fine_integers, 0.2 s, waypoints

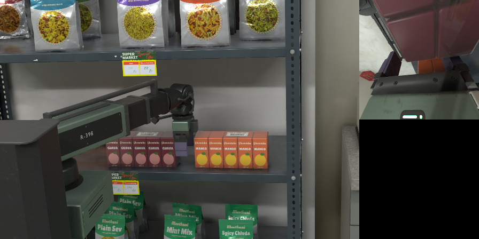R 553 -244 70, 0 -1 -100, 100 1 0, 94. Base. Camera -1289 -666 712, 94 22 -28, 21 -98 -6
55273,-24393,6955,22079,22289,-53,9393,0,0,0

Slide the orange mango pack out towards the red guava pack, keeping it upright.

50574,-24450,6955,22087,22308,-45,9393,4,18,0
